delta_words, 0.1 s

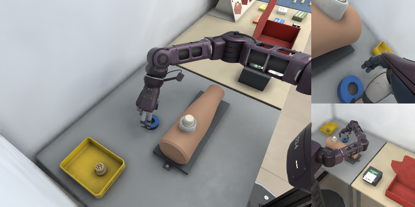R -15 539 403, 0 100 0, -37 0 -93, 74, tips 13 -4 105, 20 82 105, 5 82 105, -9 34 56, -18 32 50. Camera 1368, 0 76 65, 100 0 0

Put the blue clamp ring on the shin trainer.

R down 5 away 1 close 1t500501500i500500500m500500500r500500500l501500499
